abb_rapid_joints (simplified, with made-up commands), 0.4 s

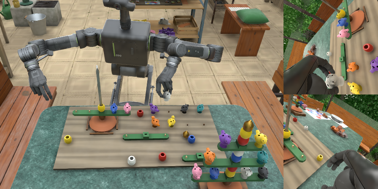R joints 95 62 -61 88 99 -67 -3, 595 -292 185, 6 24 -97, 85 50 17, 45, tips 15 17 124, 24 76 125, 6 77 125, -10 40 66, -22 39 60. L joints 112 71 -75 120 81 -73 -2, 501 289 195, 28 29 -91, -71 71 0, 30, tips 15 -26 124, 24 -70 125, 6 -71 125, -10 -42 56, -22 -42 51. Torso joints 155. Base. Camera 1520 296 999, -77 -10 -63, -14 99 2
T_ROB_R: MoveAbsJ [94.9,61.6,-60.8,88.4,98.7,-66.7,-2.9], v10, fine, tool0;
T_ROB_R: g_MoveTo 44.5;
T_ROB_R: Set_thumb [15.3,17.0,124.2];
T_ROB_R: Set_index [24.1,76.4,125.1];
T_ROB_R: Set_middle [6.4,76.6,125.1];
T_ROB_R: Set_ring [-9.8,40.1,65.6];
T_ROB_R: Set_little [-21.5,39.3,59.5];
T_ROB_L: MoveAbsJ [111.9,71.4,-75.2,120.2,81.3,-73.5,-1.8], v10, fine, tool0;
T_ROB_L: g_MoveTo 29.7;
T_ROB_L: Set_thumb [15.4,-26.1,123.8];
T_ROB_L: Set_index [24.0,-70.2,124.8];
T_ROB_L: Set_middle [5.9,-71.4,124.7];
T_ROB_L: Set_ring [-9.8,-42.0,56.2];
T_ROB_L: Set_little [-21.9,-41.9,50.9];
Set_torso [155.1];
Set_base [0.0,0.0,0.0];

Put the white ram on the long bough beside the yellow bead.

T_ROB_R: MoveAbsJ [94.8,61.6,-60.8,88.4,98.7,-66.6,-2.9], v10, fine, tool0;
T_ROB_R: Set_thumb [15.4,16.9,124.2];
T_ROB_R: Set_index [24.1,76.5,125.1];
T_ROB_R: Set_middle [6.5,76.7,125.1];
T_ROB_R: Set_ring [-9.8,40.1,65.7];
T_ROB_R: Set_little [-21.3,39.4,59.6];
T_ROB_L: MoveAbsJ [113.3,57.0,-77.1,124.5,75.0,-76.6,14.4], v300, fine, tool0;
T_ROB_L: g_MoveTo 15.0;
T_ROB_L: Set_thumb [16.6,-45.5,118.4];
T_ROB_L: Set_index [22.4,-60.1,123.0];
T_ROB_L: Set_middle [5.4,-61.4,121.6];
T_ROB_L: Set_ring [-9.9,-41.4,56.7];
T_ROB_L: Set_little [-21.6,-41.9,50.8];
